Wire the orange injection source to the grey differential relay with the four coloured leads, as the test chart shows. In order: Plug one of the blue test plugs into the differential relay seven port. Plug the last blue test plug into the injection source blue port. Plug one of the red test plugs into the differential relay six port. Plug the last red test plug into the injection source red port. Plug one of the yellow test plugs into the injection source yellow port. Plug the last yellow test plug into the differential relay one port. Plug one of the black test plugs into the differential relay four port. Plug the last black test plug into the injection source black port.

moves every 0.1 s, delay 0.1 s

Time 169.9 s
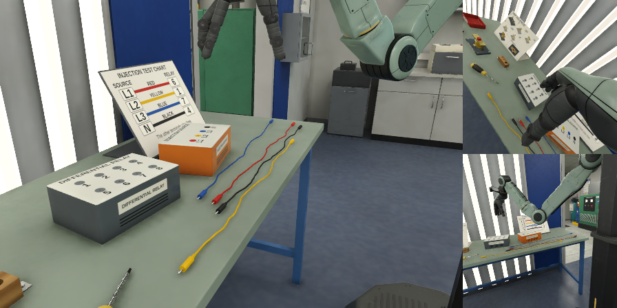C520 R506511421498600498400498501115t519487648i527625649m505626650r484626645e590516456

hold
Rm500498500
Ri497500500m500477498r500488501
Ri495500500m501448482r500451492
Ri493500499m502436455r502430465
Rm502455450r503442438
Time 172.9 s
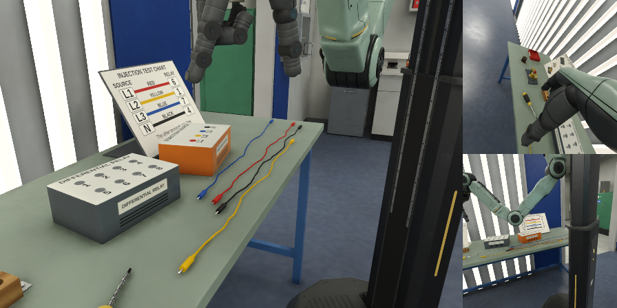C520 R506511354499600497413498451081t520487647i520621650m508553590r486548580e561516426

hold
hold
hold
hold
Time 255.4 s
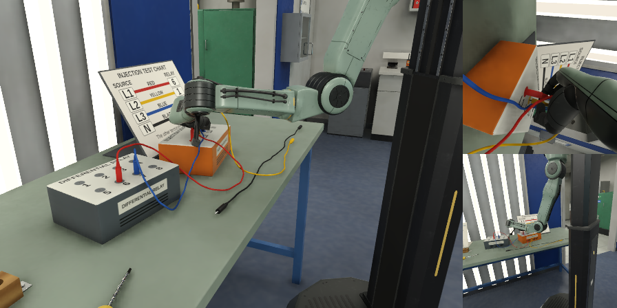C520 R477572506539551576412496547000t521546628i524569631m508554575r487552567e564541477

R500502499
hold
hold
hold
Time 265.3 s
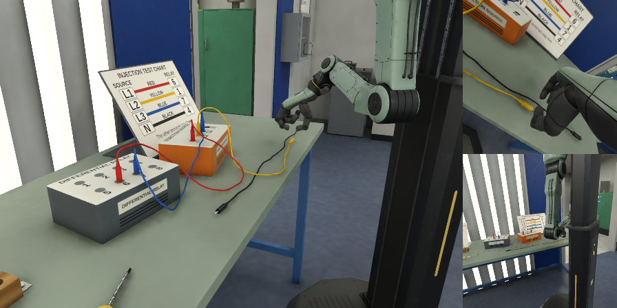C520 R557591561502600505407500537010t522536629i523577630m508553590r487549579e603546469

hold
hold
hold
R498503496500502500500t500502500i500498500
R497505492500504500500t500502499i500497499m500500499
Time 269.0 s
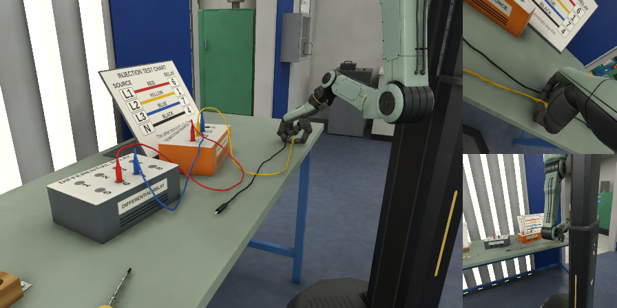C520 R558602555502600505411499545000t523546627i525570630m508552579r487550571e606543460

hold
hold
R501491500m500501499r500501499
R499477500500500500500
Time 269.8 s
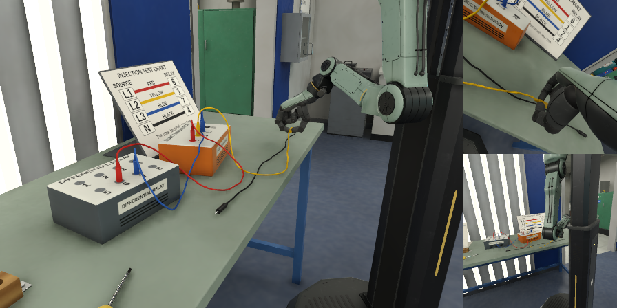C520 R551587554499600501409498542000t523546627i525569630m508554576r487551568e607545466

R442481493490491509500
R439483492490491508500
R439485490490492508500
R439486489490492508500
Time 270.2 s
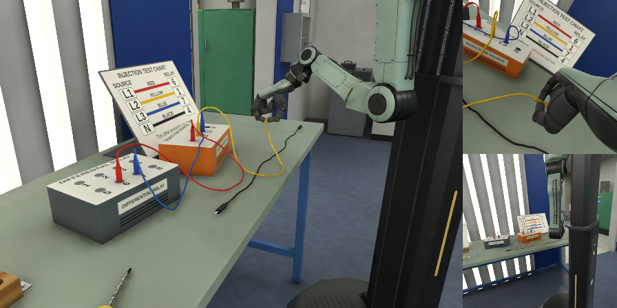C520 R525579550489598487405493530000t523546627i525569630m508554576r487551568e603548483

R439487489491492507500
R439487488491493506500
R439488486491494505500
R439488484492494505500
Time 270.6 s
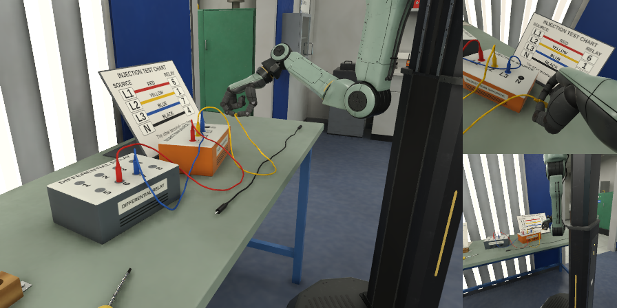C520 R498573544484594471403490520000t523546627i525569630m508554576r487551568e591547498

R439489481492494504500
R440490479492495503500
R442491475492496503500
R444492470492496502500
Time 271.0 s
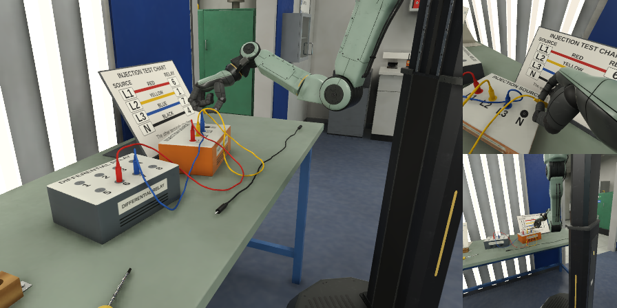C520 R472568534484590459402488513000t523546627i525569630m508554576r487551568e575543507

R449492463492496501500
R454493458491497501500
R459495452490497500500
R463496448490497500500
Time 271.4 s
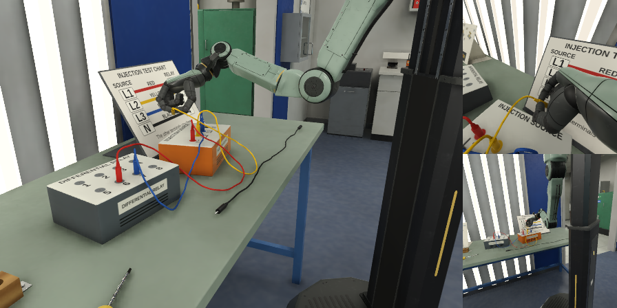C520 R450565516487583446401490508000t523546627i525569630m508554576r487551568e561539509

R467496446491497499500
R470496444491497498500
R472496443491498498500
R474496443491499498500
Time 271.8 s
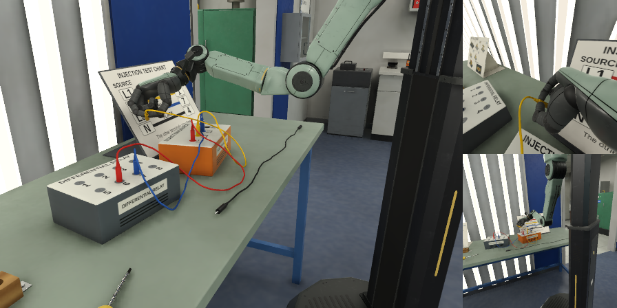C520 R437563491493575434400494503000t523546627i525569630m508554576r487551568e551535504

R475495442491499498500
R476495441491499498500
R477495440492500498500
R479495440492500498500
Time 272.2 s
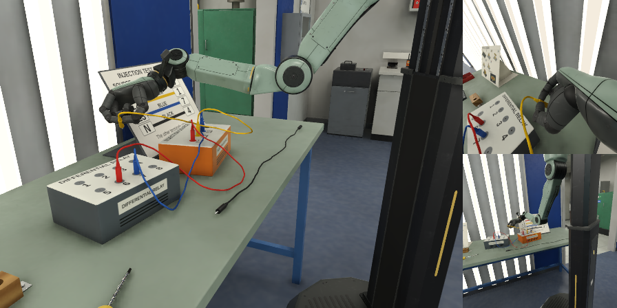C520 R426561465498566425400499501000t523546627i525569630m508554576r487551568e541530497

R480495440493501498500
R480494440493502498500
R482493442493502498500
R484494444494503498500
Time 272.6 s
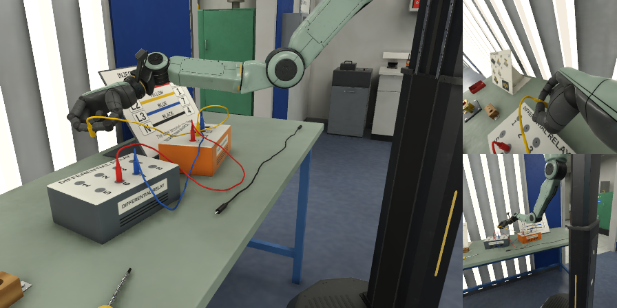C520 R418558437500557418400503502000t523546627i525570630m508554576r487551568e533524487

R487495451495503499500
R490495459496503499500
R492496470497503499500
R495497479498502500500
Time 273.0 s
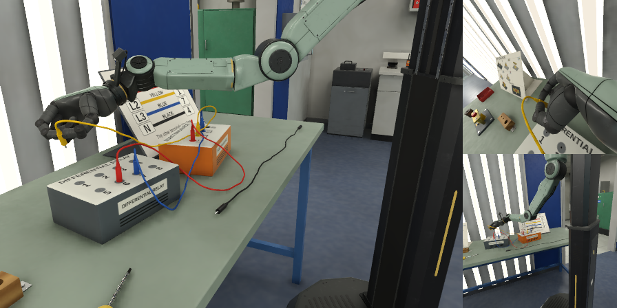C520 R413555417499551414400506504000t523546627i525570630m508554576r487551568e528519479

R497498489
hold
hold
hold
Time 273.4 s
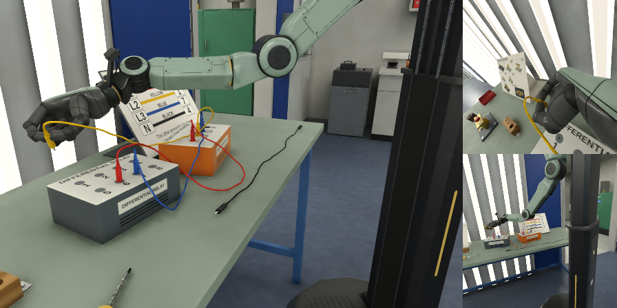C520 R411554413498550413400506506000t523546627i525570630m508554576r487551568e527518477

hold
hold
R506503500
R512506500
R516508499
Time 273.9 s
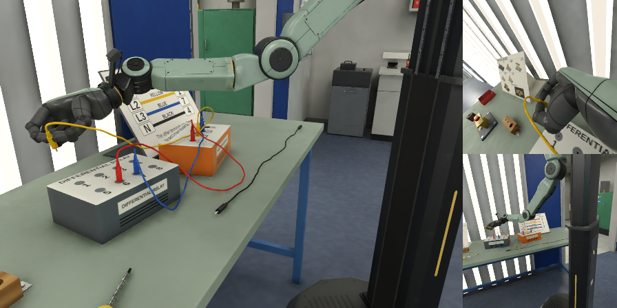C520 R414556413498550414400506506000t523546627i525570630m508554576r487551568e530521477

R518510499
R516516499
R513520499
R507520500
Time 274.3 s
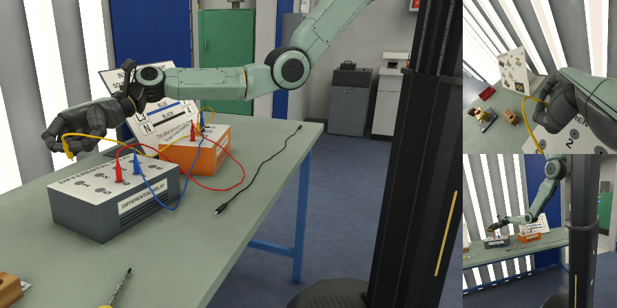C520 R421562413498550414400506506000t523546627i525570630m508554576r487551568e537526478

R502518500
R500514500
R500511500
hold
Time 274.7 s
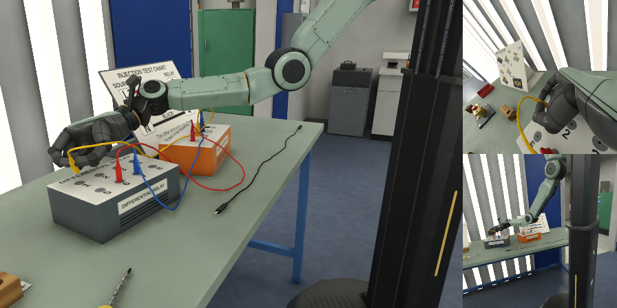C520 R421569412498550413400506506000t523546627i525570630m508554576r487551568e536526478

hold
hold
hold
hold
R500501499500501498500
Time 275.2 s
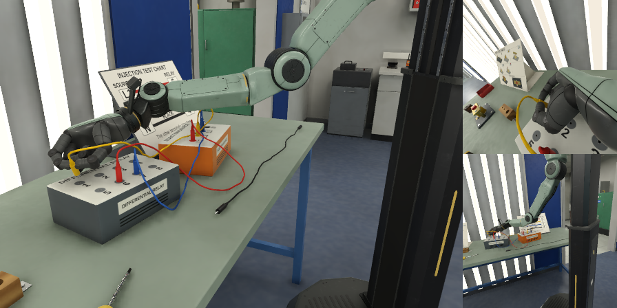C520 R421569413498550413400506506000t523546627i525570630m508554576r487551568e536526478

R500503497500502496500
R501504496500502497500
R501505497500502498500
R500505499
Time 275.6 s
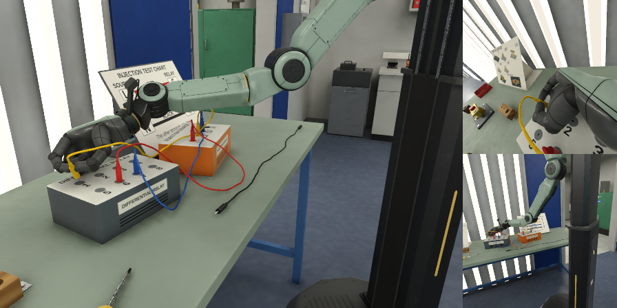C520 R422571411498550413401511509000t523546627i525570630m508554576r487551568e536526477

R499504500
R499503501
R499503502
R500503503500500499500
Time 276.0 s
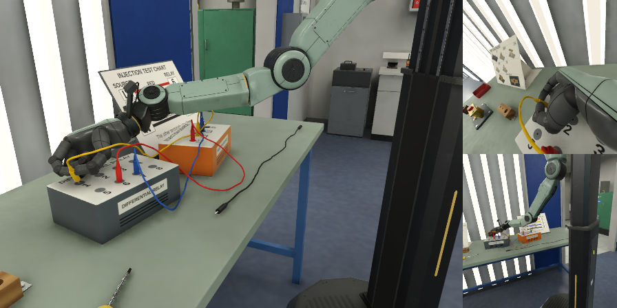C520 R421572411497550413401510509000t523546627i525569630m508554576r487551567e535525477

R501503503
R501503505i504479487
R501503507
R501503508501500500500
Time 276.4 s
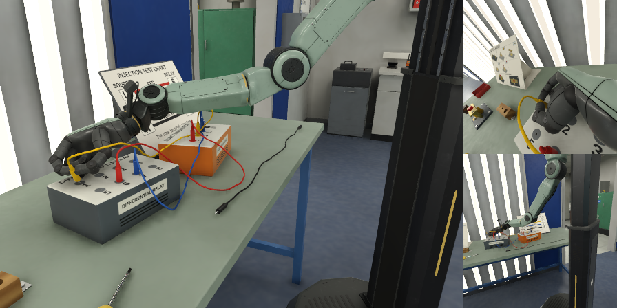C520 R421572412498550413401511509000t524546627i525569631m508554576r487551567e535525477

R501503508502500500500
R501503508505500499500
R501503510507500499500
R502504511510500499500
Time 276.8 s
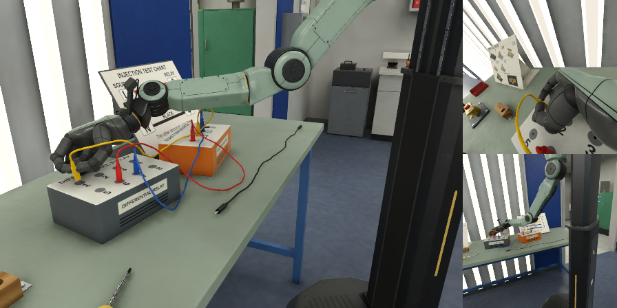C520 R421571414498555417401510509000t524545627i525570631m508554576r487551567e536526478

R502504512513501499500
R502504508511501499500i504478484
R502505504508500499500
R502505501
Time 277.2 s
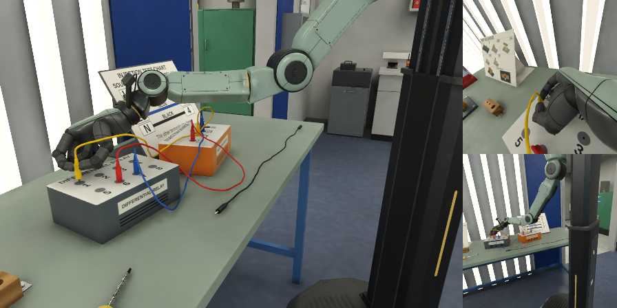C520 R421572417497567426401509511000t523545627i525570632m508554576r487551567e537526477

R502505500502500499500
hold
hold
R501504499
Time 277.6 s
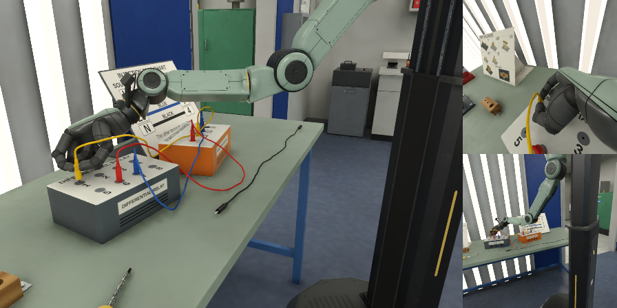C520 R421572417497568426401508511000t523545627i525570632m508554576r487551567e537526476

R501505498
R502506499
R502506500
R502508500
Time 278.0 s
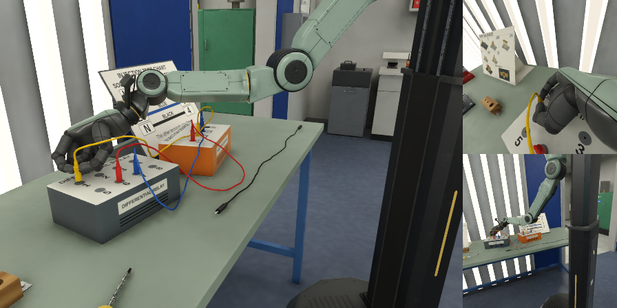C520 R421573416497568427401509512000t522545627i525570632m508554576r487551567e537526476

R502510500
R502512500
R503513500
R503514500
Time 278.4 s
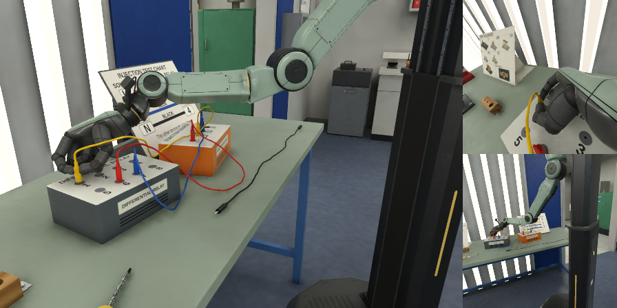C520 R421574416497568427401508512000t523545627i525570631m508554576r487551567e537526476

R503515500t503520490
hold
R502512500
R502513500
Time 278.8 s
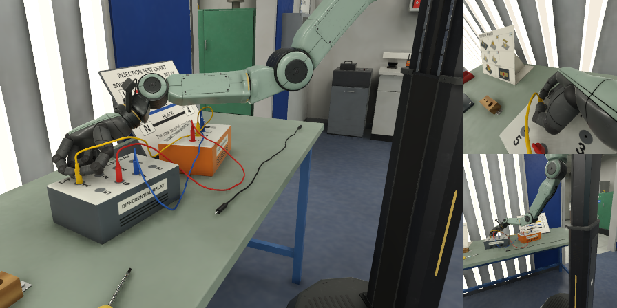C520 R421575416497568426401508511000t522545627i525570631m508554576r487551567e537526476

Rt503521489i503479486
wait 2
R503509500
R503505500
R502501500
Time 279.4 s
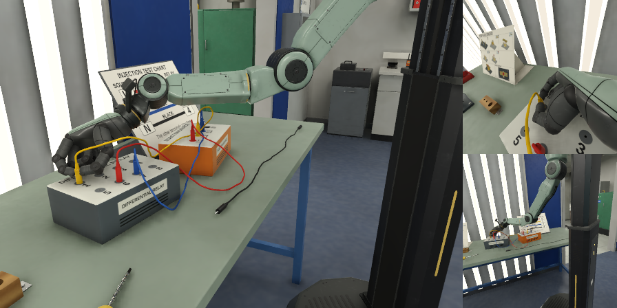C520 R421575416497568427401508512000t522545627i526570631m508554576r487551567e537526476

R502497500
R502496500
Rt503515492i502483489
Rt502505498i501494497
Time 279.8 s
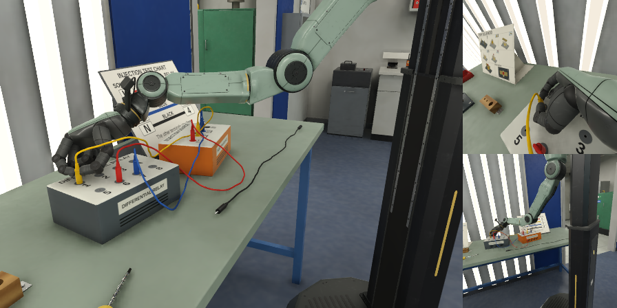C520 R422574416498568427401509511000t521546627i527570632m508554576r487551567e537526476

Rt500499500i499500500
R500498500t500498500i497501500
Ri499500499
Rt501499500i500500499
R501500500t501497500i500502499
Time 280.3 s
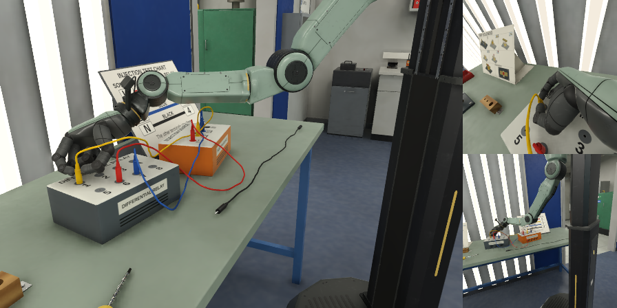C520 R422574416498568427401509511001t522543627i525572632m508554576r487551567e537526476

Rt501492502i499506499m500499504r500499503
Rt500492501i498506499m500498508r500498507
Rt500495500i499503499m500498509r500497508
R500499502t500499500m500500508r500499507
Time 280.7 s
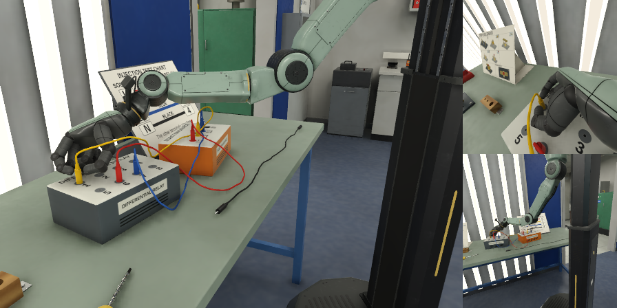C520 R422574416498568427401509511010t522536628i524578631m508552583r487549574e538526476

R500493509i500499500m500500506r500500505
R501485517r500500503
R503476522501500499500r500500502
R506468521502500499500
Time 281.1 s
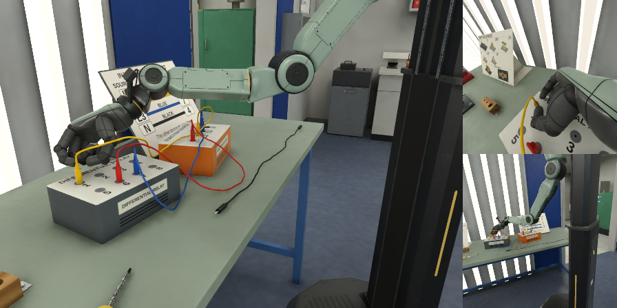C520 R423567423498569427401509512010t522536629i524577631m508552589r487549579e539528479

R515465509505499500500
R525467496508498500500
R534472486510499500500
R543478482512500500500
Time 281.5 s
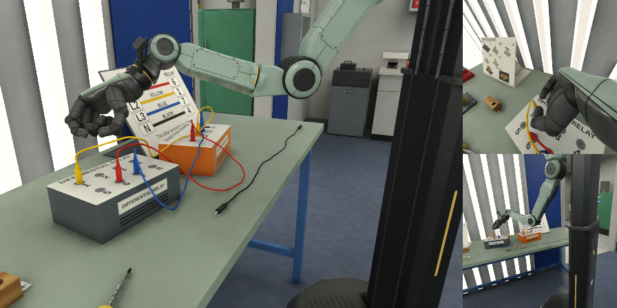C520 R433553424498576435401507512010t522536629i524577631m508552589r487549579e546533478

R551484480513500501500
R557490480514501501500
R560502487515503499500
R560515496515506497500
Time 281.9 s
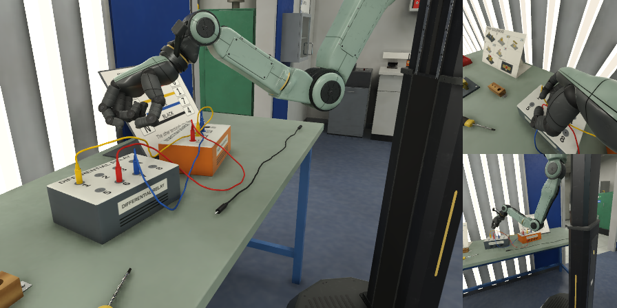C520 R457550418494588453402502517010t522536629i524577631m508552589r487549579e562540473

R556526507515508495500
R552534515514509495500
R549538520514509495500
R546539523513510495500
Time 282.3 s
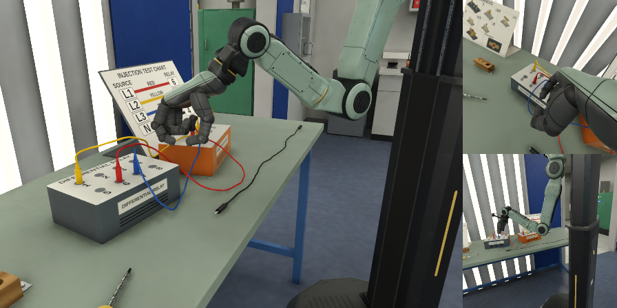C520 R480564425494596474405502532010t522536629i524577631m508552589r487549579e580545477

R542540523512510496500
R538541521511509496500
R529540517509507497500
R519537512506504498500
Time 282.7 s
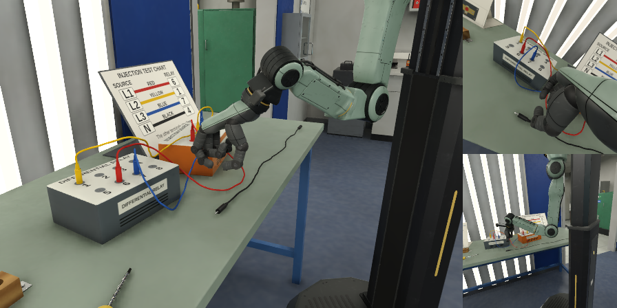C520 R496581435495599490411500545010t522536629i524577631m508552589r487549579e592548484

R510530506
R503522502
R500512500
hold
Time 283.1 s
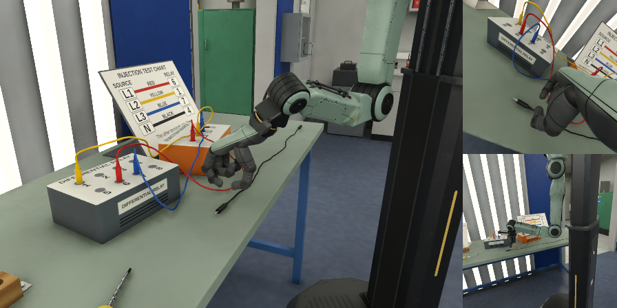C520 R499591437496600492411500546010t522536629i524577631m508552589r487549579e595548486

hold
hold
hold
R498503496
R496507491
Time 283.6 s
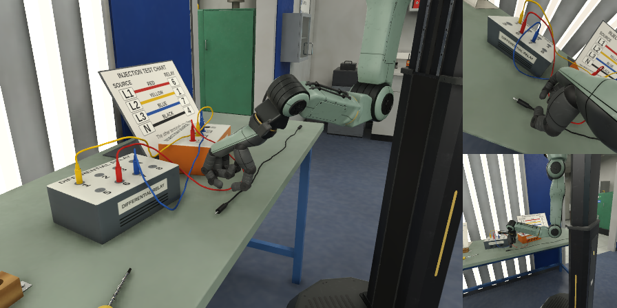C520 R499592436496600492411500546010t522536629i524577631m508552589r487549579e595548485

R494512489
R494515489
R496516493
R499516497
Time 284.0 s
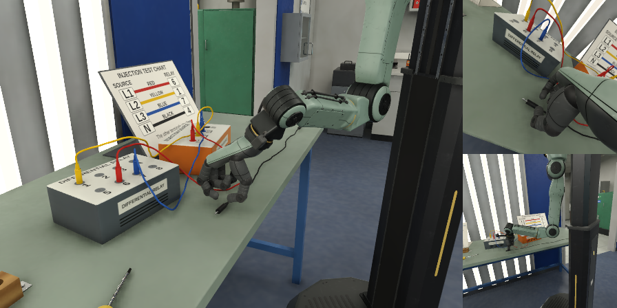C520 R496598432496600492411500546010t522536629i524577631m508552589r487549579e592548483

R500514500
R501510501
R501505500
R501504500
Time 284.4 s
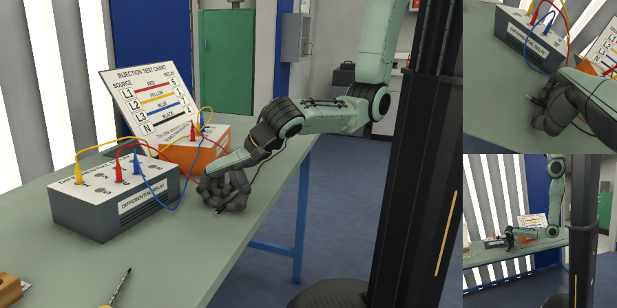C520 R496602432496600492411500546009t522536628i524577630m508552589r487549579e592548483

hold
Ri500499501
Rt500504501i500496501
hold
Ri500496500
Ri500495500
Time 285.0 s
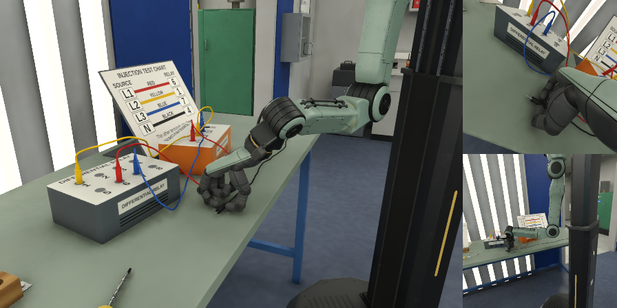C520 R496602431496600492411500546004t522540628i524574630m508552589r487549579e592548483

Rt500501500
Ri500496501
Rt500502501i500499501
Rt500502499i500497499
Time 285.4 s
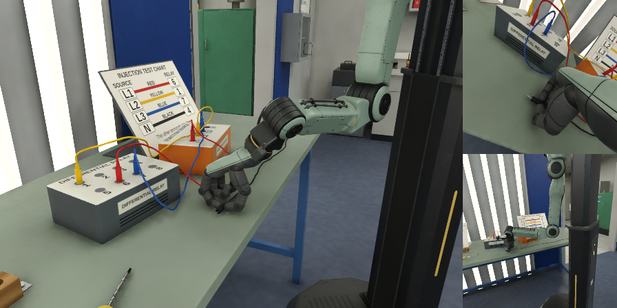C520 R496602431496600492411500546001t522541628i524569630m508552589r487549579e592548483

Rt501511494i502490494m500500497r500500497
Rt503518490i504483489m500500496
Rt503519489i504482489m500500496r500500496
Rt503520490i504482490m500500496r500500497
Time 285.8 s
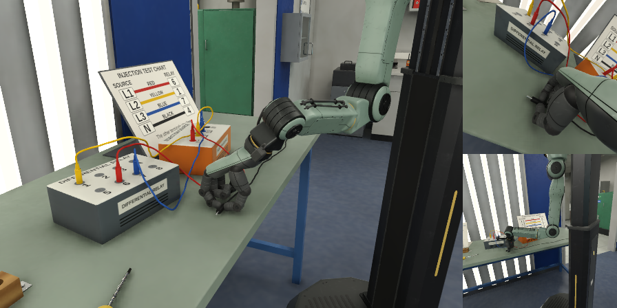C520 R496602431496600492411500546000t522543626i525567628m508552586r487549577e592548483

Rt503519491m500500496r500500497
Rm500500496r500500497
Ri504481489m500500496r500501497
Rm500500496r500501497
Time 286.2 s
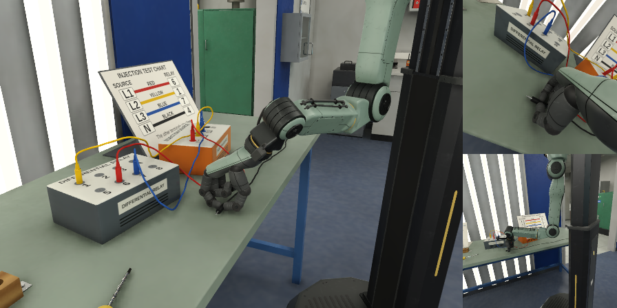C520 R496602431496600492411500546000t522544627i525567629m508552581r487549573e592548483

hold
Rm500501497r500501497
hold
hold
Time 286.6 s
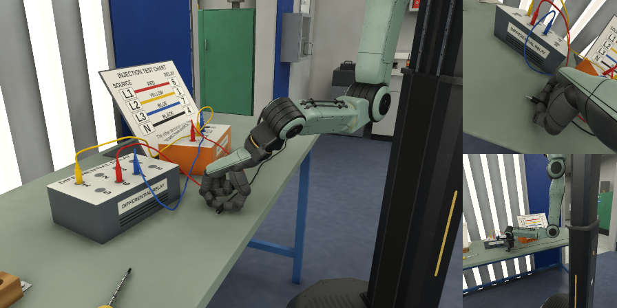C520 R496602431496600492411500546000t522544627i525567629m508553577r487550569e592548483

R501490500i504481488m500501499r500501499
R500476500
R493464502503498501500
R486459505508496501500
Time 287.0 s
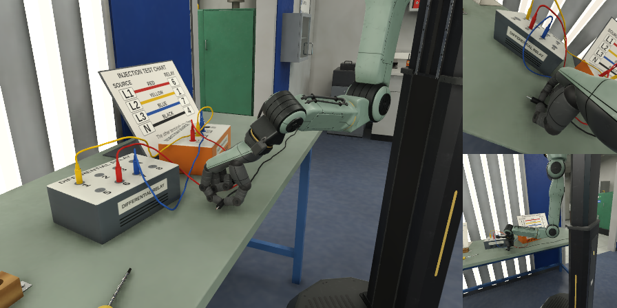C520 R496595432496600493411500546000t522544627i525567630m508554575r487551568e591548482

R475457510515493501500
R463458514522490501500
R456462517526489500500
R453465519527488500500
